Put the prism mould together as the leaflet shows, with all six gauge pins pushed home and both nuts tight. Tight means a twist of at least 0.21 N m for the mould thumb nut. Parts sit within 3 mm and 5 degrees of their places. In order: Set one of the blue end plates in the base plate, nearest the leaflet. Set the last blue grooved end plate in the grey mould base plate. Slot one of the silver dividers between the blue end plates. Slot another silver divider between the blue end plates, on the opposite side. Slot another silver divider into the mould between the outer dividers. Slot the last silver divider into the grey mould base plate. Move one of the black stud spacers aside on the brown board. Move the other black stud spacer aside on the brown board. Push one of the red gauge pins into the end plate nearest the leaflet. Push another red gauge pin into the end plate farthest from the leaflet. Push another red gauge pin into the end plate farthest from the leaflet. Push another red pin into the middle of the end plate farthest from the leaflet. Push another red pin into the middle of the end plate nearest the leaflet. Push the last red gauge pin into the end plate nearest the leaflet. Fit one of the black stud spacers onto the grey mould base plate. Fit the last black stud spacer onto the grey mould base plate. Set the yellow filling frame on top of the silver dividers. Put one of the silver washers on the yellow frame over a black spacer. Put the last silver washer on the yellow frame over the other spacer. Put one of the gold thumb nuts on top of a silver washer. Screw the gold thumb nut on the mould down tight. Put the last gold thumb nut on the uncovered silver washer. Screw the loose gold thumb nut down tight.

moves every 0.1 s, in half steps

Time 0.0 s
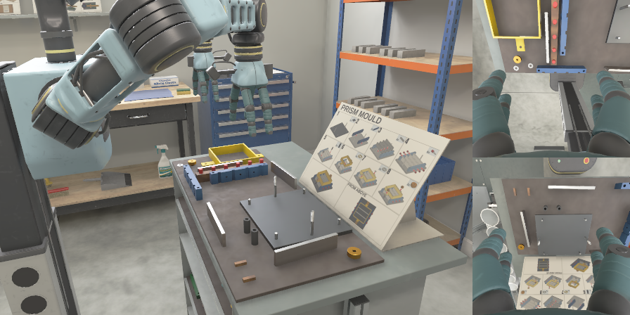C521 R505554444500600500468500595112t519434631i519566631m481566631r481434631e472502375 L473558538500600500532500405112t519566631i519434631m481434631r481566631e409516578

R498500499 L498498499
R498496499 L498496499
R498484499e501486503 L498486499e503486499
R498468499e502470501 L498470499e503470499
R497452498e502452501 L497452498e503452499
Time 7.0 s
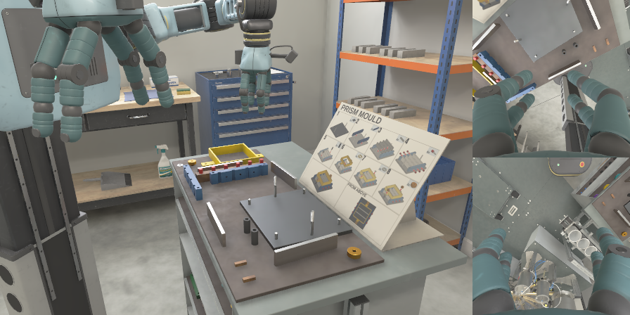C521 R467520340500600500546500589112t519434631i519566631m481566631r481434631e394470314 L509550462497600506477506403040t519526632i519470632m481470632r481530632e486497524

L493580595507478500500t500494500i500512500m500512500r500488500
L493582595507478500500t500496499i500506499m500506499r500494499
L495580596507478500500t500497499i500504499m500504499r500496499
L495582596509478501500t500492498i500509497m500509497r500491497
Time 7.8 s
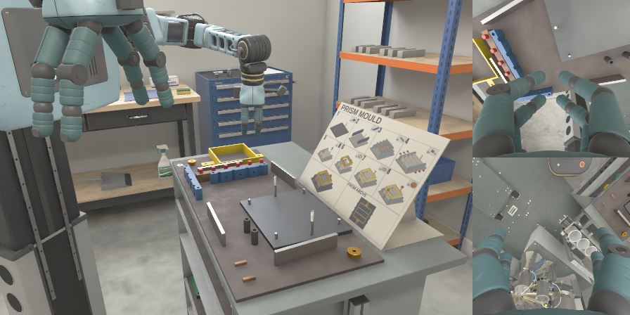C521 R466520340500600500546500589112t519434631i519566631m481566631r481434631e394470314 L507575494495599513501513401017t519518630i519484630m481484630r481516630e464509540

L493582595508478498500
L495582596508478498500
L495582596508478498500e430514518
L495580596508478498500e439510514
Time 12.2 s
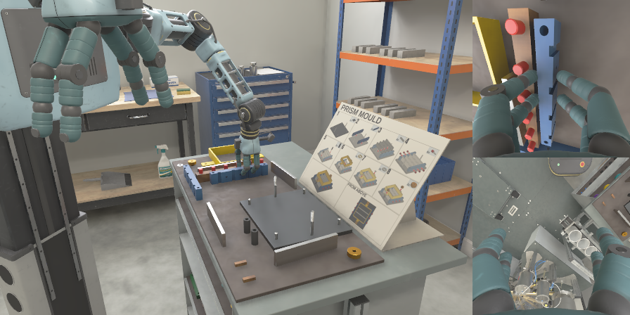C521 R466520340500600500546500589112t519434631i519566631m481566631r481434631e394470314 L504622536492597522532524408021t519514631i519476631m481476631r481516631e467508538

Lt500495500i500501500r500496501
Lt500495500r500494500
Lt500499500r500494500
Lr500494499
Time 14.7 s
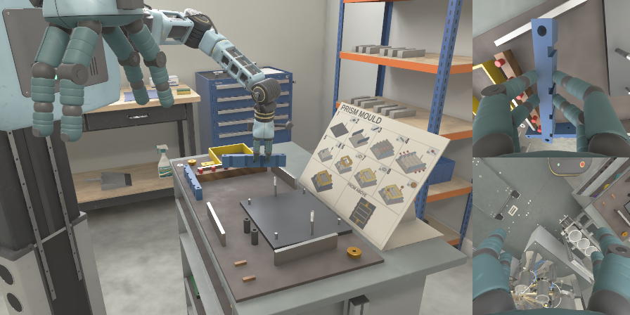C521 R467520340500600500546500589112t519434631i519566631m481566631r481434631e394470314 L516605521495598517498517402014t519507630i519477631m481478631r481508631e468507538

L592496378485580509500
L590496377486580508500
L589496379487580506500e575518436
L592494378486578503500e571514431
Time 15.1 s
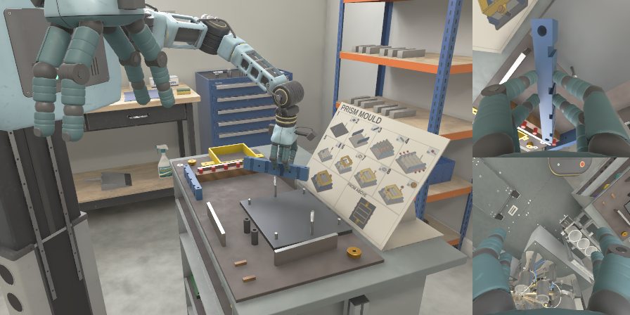C521 R467520340500600500546500589112t519434631i519566631m481566631r481434631e394470314 L533606500496599510451507413014t519507630i519478631m481478631r481508631e482511528

L591494380487578502500e567512426
L593496379488580500500e561516420
L590500384489578498500e558522414
L583510391489572498500e550528411
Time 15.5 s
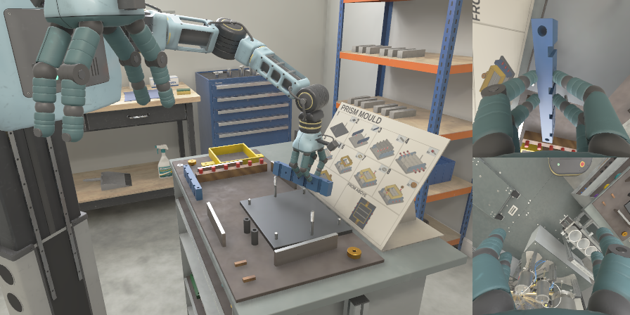C521 R467520340500600500546500589112t519434631i519566631m481566631r481434631e394470314 L546606483498600505422501438013t519507630i519478631m481478631r481508631e494514513

L567522410492560498500
L546534437495542497500
L525532464
L512520484
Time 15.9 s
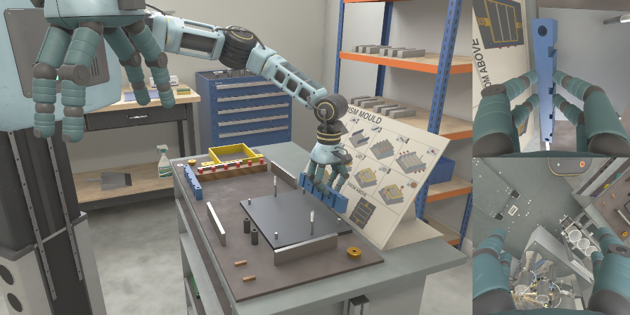C521 R467520340500600500546500589112t519434631i519566631m481566631r481434631e394470314 L556611469499600499406499467013t519507630i519478631m481478631r481508631e499520500

Lt500477487i500538479m500539478r500465473
hold
L501496498503500499500
L499496497
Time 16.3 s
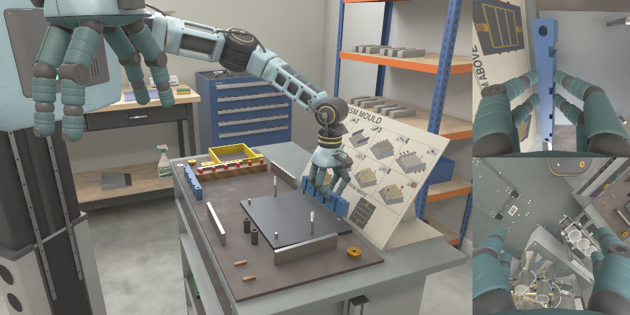C521 R467520340500600500546500589112t519434631i519566631m481566631r481434631e394470314 L557612469500600499405500468014t519508631i519478631m481478631r481508631e499520499

hold
hold
L499492497505500496500
L495490497507500493500
L493486496509502489500
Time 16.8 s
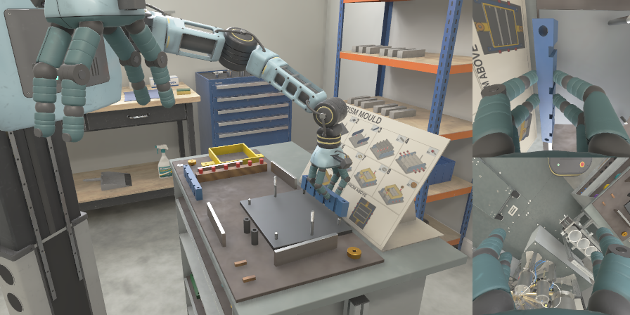C521 R467520340500600500546500589112t519434631i519566631m481566631r481434631e394470314 L557612469502600501405502468014t519508631i519478631m481478631r481508631e499520500

L491486495510502487500
L490486496512502488500
L490486496512500488500
L491486495512500488500
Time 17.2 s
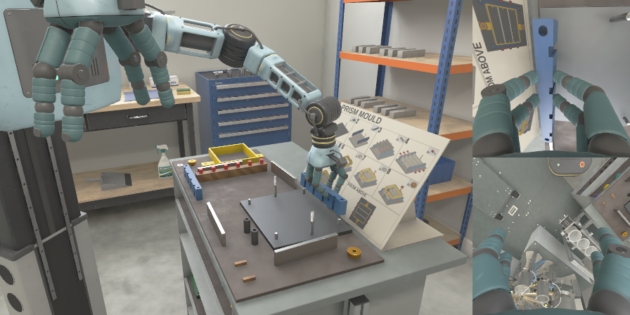C521 R467520340500600500546500589112t519434631i519566631m481566631r481434631e394470314 L555611469509599506406511469014t519508631i519478631m481478631r481508631e499518502

L491488495512500488500
L491498495511502490500
L496506495
L498510496
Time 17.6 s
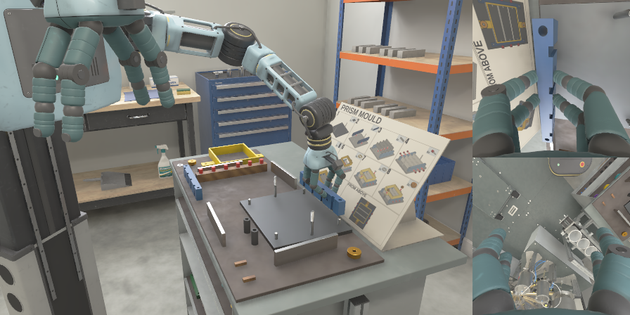C521 R467520340500600500546500589112t519434631i519566631m481566631r481434631e394470314 L554611469514598510406517470014t519508631i519478631m481478631r481508631e499517503

hold
L499498497503500499500
hold
hold
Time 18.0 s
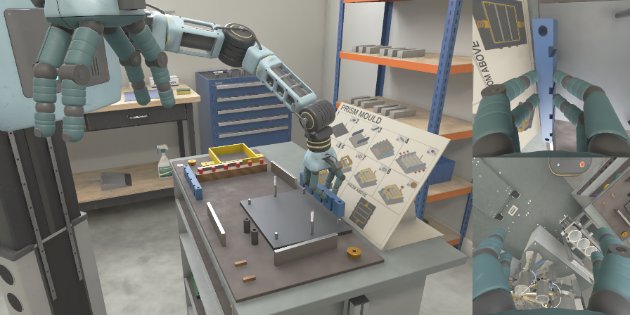C521 R467520340500600500546500589112t519434631i519566631m481566631r481434631e394470314 L554612469514598510406517470014t519508631i519478631m481478631r481508631e499518503

hold
L499496494
hold
L500500496
L502504497503498499500
L502508497
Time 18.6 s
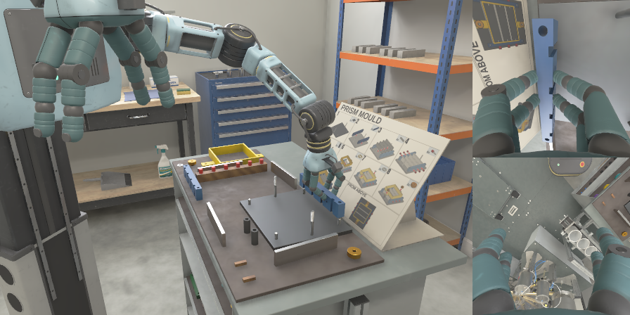C521 R467520340500600500546500589112t519434631i519566631m481566631r481434631e394470314 L554612469514598510406517470014t519508631i519478631m481478631r481508631e499518503

L502510497
L502510497
L500510496
L500510496
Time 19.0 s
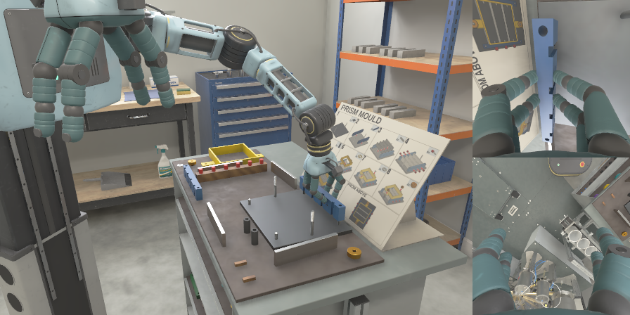C521 R467520340500600500546500589112t519434631i519566631m481566631r481434631e394470314 L555615469514598511406517469014t519508631i519478631m481478631r481508631e499519501

L499510497
L499512497503500499500
L499510497
L499510497
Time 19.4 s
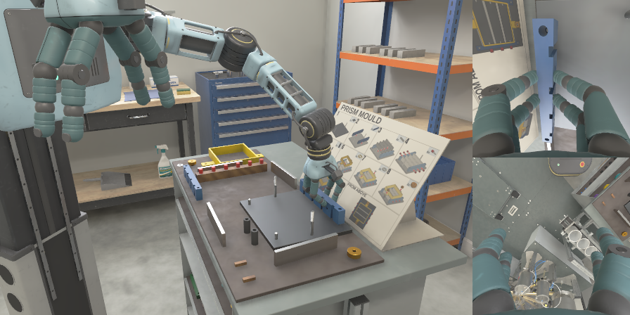C521 R467520340500600500546500589112t519434631i519566631m481566631r481434631e394470314 L555617469515598511406517469014t519508631i519478631m481478631r481508631e499520500

L499510497
L500510496
L499510494
L499510494
